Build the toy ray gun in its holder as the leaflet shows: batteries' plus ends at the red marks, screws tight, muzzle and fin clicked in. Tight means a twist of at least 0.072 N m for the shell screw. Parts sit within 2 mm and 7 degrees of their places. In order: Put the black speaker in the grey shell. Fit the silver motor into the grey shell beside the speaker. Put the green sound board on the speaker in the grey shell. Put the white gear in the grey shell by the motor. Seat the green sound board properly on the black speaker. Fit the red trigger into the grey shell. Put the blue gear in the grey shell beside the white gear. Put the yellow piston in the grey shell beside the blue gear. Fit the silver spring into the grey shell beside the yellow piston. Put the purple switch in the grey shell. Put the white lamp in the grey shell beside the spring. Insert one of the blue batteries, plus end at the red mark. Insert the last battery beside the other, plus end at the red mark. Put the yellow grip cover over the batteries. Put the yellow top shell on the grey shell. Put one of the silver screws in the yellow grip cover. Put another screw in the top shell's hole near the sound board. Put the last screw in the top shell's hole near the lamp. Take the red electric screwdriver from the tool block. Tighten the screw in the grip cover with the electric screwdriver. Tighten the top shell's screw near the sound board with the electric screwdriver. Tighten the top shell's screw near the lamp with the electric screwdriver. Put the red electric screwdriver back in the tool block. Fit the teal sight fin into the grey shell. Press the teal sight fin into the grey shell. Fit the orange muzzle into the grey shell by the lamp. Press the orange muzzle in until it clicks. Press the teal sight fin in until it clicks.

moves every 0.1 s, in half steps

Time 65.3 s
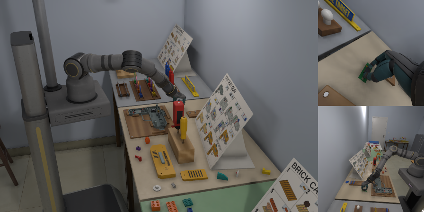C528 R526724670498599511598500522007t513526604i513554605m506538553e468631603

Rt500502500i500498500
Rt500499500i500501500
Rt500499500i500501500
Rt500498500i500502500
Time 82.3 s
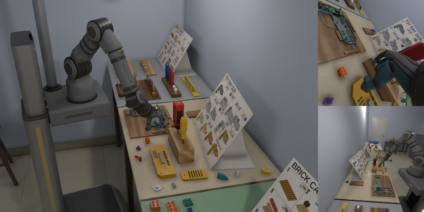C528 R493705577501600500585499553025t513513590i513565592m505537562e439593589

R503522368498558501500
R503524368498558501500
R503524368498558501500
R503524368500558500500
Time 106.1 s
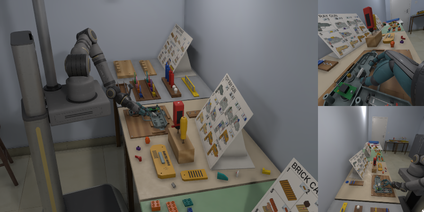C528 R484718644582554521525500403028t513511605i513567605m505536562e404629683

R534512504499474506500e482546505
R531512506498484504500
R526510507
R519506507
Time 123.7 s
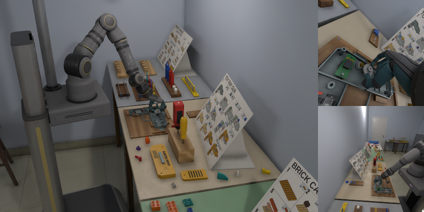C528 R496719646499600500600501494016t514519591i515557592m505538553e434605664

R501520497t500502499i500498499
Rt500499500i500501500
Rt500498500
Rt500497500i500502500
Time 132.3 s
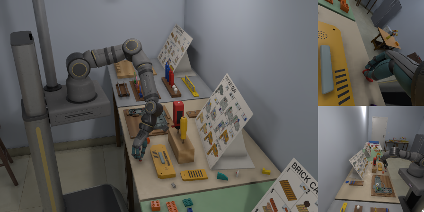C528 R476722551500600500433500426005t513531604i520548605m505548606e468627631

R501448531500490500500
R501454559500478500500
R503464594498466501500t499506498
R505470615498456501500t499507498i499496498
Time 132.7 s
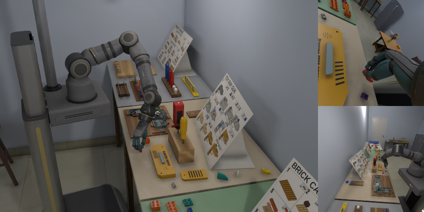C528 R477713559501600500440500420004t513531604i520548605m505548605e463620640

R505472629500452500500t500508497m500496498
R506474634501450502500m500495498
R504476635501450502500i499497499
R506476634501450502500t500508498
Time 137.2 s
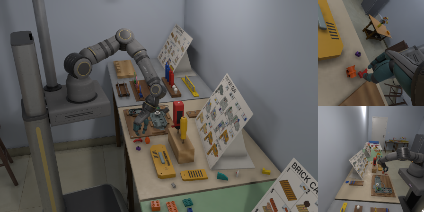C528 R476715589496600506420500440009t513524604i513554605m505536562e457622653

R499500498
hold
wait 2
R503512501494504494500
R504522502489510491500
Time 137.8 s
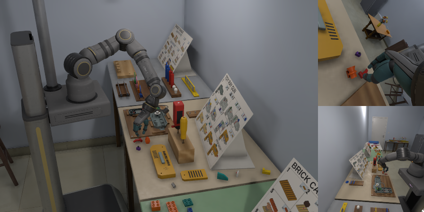C528 R476716589497600504419500441010t513523604i513555605m505536562e457622653

R504528502
R501528502492506496500
R500524500
R500524500
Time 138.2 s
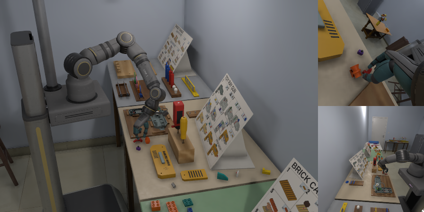C528 R476721589500600500417500444010t513523604i513555605m505536562e457626654

R502522499
R502522499
hold
R500508500
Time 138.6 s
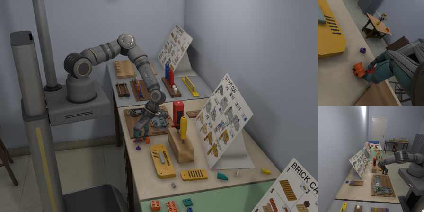C528 R476724589500600500417500444010t513523604i513555605m505536562e458628654

hold
Rt500502500i500499500
Rt500504500i500496500
hold
Rt500503500i500496500
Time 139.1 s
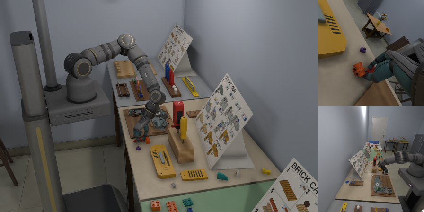C528 R476725589500600500417500444005t513526604i513552605m505536562e458628654

Rt500503500i500496500
Ri500496500
Rt500501500i500499500
Rt500502499i501497499
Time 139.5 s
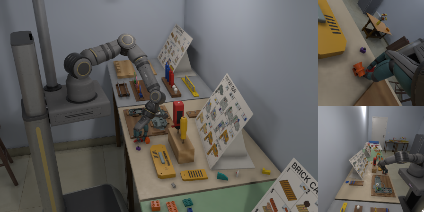C528 R476724589500600500417500444003t513527604i513550606m505536562e458628654

Rt500507498i501493497m500500498
Rt500508498i501491497m500500497
Rt501509497
Rt501508498m500500497
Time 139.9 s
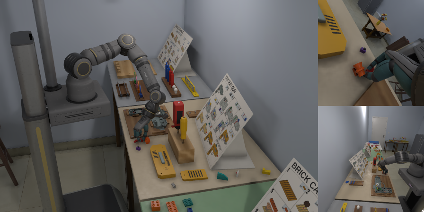C528 R476724589500600500417500444001t513528604i513548605m505536560e458628654

R500498500t501509498m500500497
R502486499t501508498
R502474499m500500497
R501464497
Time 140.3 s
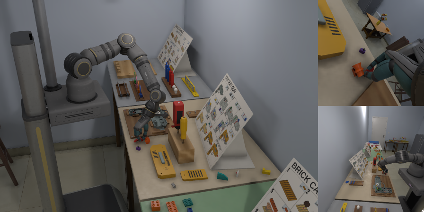C528 R476723589500600500417500444001t513529604i513548605m505537557e458627654

R499460498
R500460500t501509497i501492497m500500498
R500464500
R500474500
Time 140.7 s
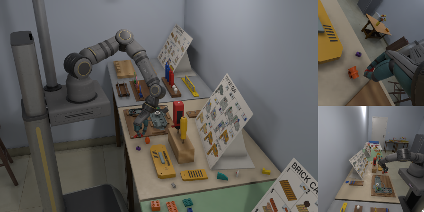C528 R476716589500600500417500444001t513529604i513548605m505537555e456623655

Rm500501498
hold
hold
hold
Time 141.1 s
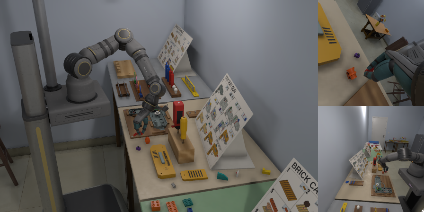C528 R476714589500600500417500444001t513529604i513548605m505538553e455622655

R499500484492484488500
R500500468485470478500
R497500456479456469500
R498500451475452464500
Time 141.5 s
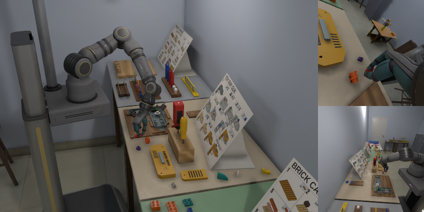C528 R476715585510599494426504433001t513529604i513548605m505538553e453620658

R499500448474448462500
R497500446471448461500
R496500445471448461500
R495500443471448461500
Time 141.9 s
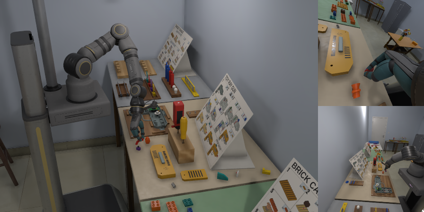C528 R477715576534593486450506414001t513529604i513548605m505538553e450616658

R495498443473448460500
R498498443476448458500
R501500444487448456500
R502502446498448453500e567546360
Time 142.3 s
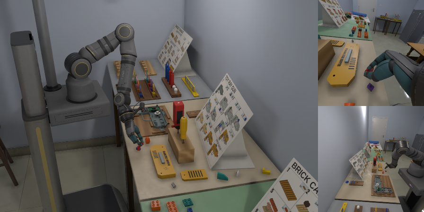C528 R477714566558580487478500402001t513529604i513548605m505538553e460613640

R500504447506446452500e562576364
R499506448508446451500
R497508446511446452500
R497508442509446453500
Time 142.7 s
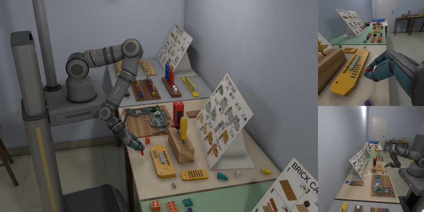C528 R478714558576565506505504400001t513529604i513548605m505538553e469627618

R497508442509446453500
R496512445508448454500
R494524456507458464500
R495534467505470475500
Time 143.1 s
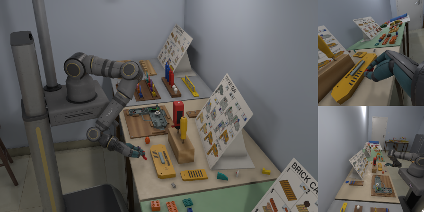C528 R478716549584540536538502408001t513529604i513548605m505538553e467645597

R497530481503484486500
hold
R501506497501498497500
hold
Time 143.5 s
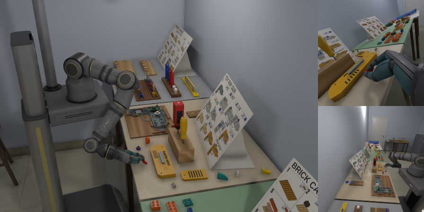C528 R478719546584534542545500411001t513529604i513548605m505538553e464652591

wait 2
R500500500
hold
R499500503
R499500503
hold
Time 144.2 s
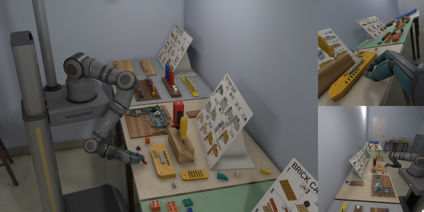C528 R478719547584534542545500411001t513529604i513548605m505538553e464652591

hold
R500508500
R500516500e497514499
R500520500e497520502
R501518502t502506498i501494498e498518504
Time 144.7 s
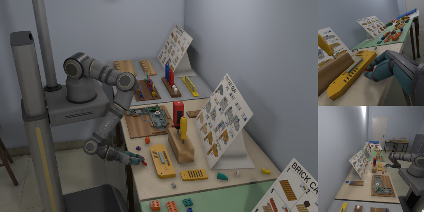C528 R478721547584534542545500411001t513529604i513548605m505538553e463654591

Rt500502499i500498499e497510499
Rt500499500i500501500
Rt500499500i500501500
Rt500499500i500502500
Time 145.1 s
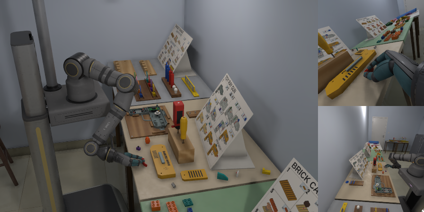C528 R478723547584534542545500411003t513528604i513549605m505538553e463655591

Rt500498500i500502500
Rt500494500i499507500m500500501
Rt500493500i499508500m500500502
Rm500499506
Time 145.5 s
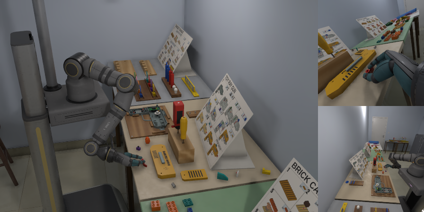C528 R478723547584534542545500411011t513523604i513555605m505538553e463655591

Ri500504500m500499504
Rm500499506
Rm500500504
R500498500m500500504
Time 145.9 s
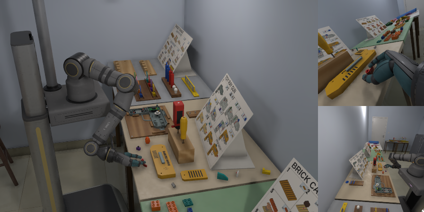C528 R478723547584534542545500411015t513520604i513559605m505536559e463655591

R500490500
R500482500
R501472502
R501464502
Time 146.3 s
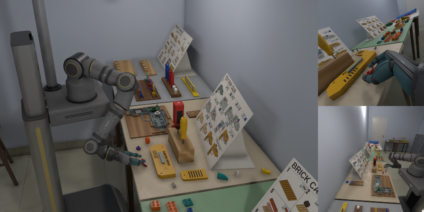C528 R478720547584534542545500411015t513520604i513559605m505536562e464653592

R503454501
R500452500
R500462500
hold
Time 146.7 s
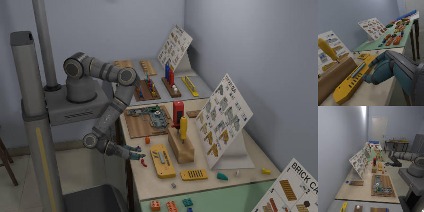C528 R478713547584534542545500411015t513520604i513559605m505536562e465648593

hold
hold
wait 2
Rt500496501i500505501m500500504
Rt500487502i500514502m499503518
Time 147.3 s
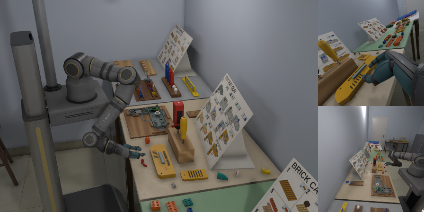C528 R478712547584534542545500411016t513519604i513560605m505536563e465647593

Rt500477501i503522501m498521536
Rt500474498i506524498m497546538
Rt500480497i505516497m500545525
Ri505509498m502534509
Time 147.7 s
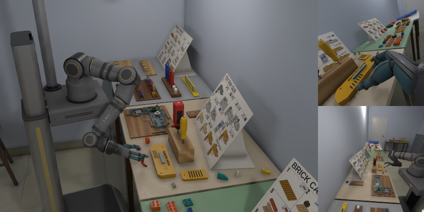C528 R478712547584534542545500411072t512494604i517586605m503572605e465647593

Rm503517500
Rt500499500
hold
R503500501498498501500t500508501i500497501m500497500
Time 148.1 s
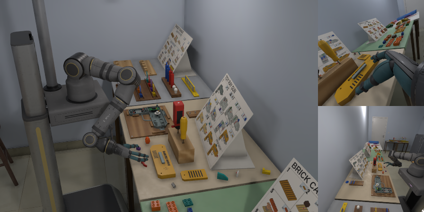C528 R478712547584534542545500411080t512489603i520589604m506589605e465647593

R503498498490482507500t500512501i500492501m500491500
R505496497478464515500t500513501i500489501m500487500e500526507
R508496497473450521500i500488500m500488500
R508496497468444524500t500506499i500489499m500488500
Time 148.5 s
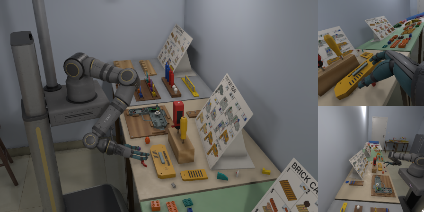C528 R478712546574544551559496419062t512503606i520578606m506577605e465651594

R509494499468442524500t500504498i500489500m500488500e497508495
R509494499466442525500t500508499i500488500m500488500e495490486
R509494499467442522500t500511500i500487500m500488500e497476485
R509496499467442522500t500512500i500489500m500493500e498472487
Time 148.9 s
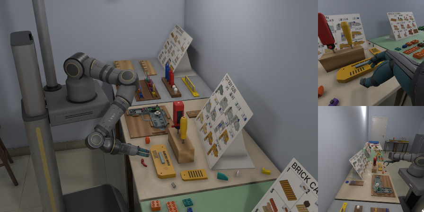C528 R479712547547563562583493445040t512510604i520564605m506563605e465651593

R509496499466442525500t500511500i500495500m500495500e499468488
R507494500465442523500t501500500m500499500e501466494
R508494502463444517500t501503499i500497499m500496499e501464494
R507494503463444510500t500502500i500498500m500498500e502466499
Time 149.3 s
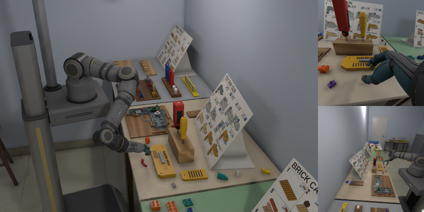C528 R479712546517579558597497476028t513517604i520558605m506558605e465645591

R507496503462444501500t500503500i500499500m500499500e501466497
R505496504461442495500t500506499i500498500m500498500
R505496504462442490500t500502500i500500501m500500501e497458495
R503498505461442488500t500503500i500499500m500499500
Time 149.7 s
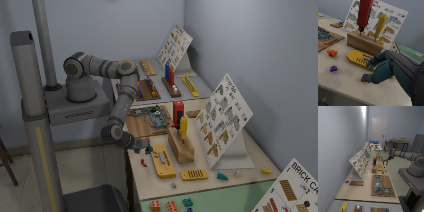C528 R479712546502589545600495506021t513522604i520556605m506556605e465640591

R505496504461442488500t500500501i500501500m500501500
R504496507461440488500
R504498507461442488500
R502500506462442490500
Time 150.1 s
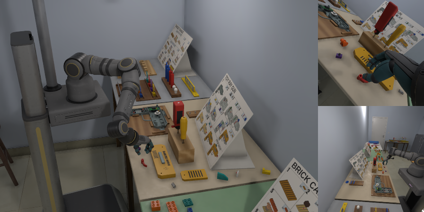C528 R480712546497597523591493540021t513522605i520556605m506557605e466637594

R501504504464448490500
R501508504470456491500
R499508503481470493500
R501506502
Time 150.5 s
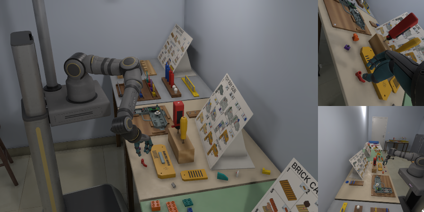C528 R480713546500600501574499567021t513522605i520557605m506557605e467638599

hold
hold
hold
R496520505500512500500
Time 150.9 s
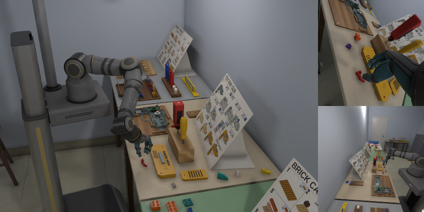C528 R480714546500600500573500569021t513522605i520557605m506557605e468639599

R493540507500520500500
R493550507500520500500
R495544503
R498530501
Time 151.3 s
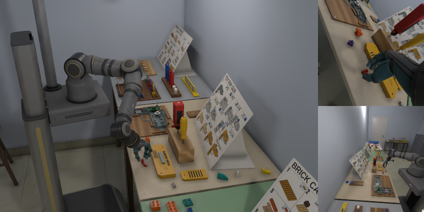C528 R479720547500600500579500561021t513522605i520557605m506557605e468641599

hold
hold
Rt500504500i500497500m500498500
Rt500506500i500495500m500495500
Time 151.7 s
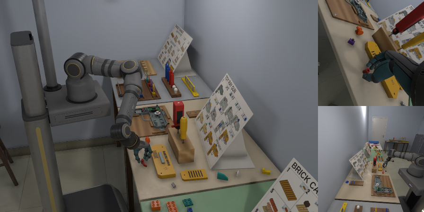C528 R479722547500600500579500561021t513523605i520556605m506557605e468641599

hold
Rt500505500i500495500m500495500
Rt500505500i500495500m500495500
Rt500505500i500495500m500495500
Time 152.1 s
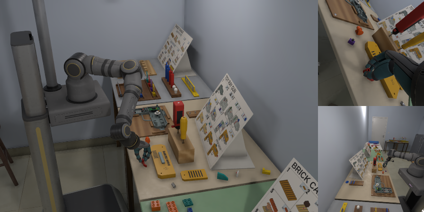C528 R479722547500600500579500561007t513530605i520550606m506550605e468641599

Rt500505500i500494500m500495500
Rt500503499i500499500m500499500
Rt500507497i499498498m499498498
Rt501510496i499497498m499497498
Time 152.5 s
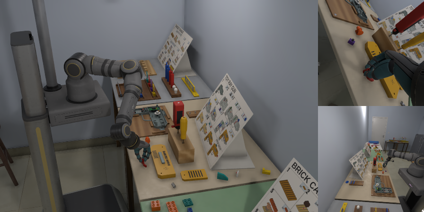C528 R479722547500600500579500561005t513531605i520548605m505549605e468641599

R501498502i499496498
R501484502i499495499m500496499
R501468502t500508498
R500458500
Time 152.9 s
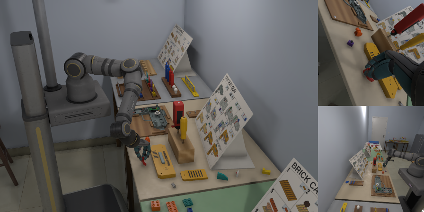C528 R479719547500600500579500561004t513532604i520548606m505549605e468640599

R500458500e502482511
R500470500e502492511
Re502500506
hold
